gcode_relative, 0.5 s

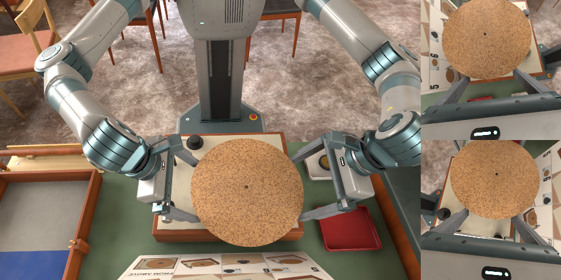R 722 -86 927, -11 46 -88, 99 -1 -12, 128. L 724 160 927, -12 -45 -88, -99 1 13, 128. Base. Camera 1012 -30 1514, -60 -2 -80, 1 100 -4

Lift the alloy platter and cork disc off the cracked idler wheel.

T1 G91 G1 X1.4 Y-0.1 Z-27.0 A0.3 B4.5 C-0.1 S128.0
T2 G91 G1 X1.5 Y0.1 Z-27.1 A-0.1 B4.5 C0.4 S128.0
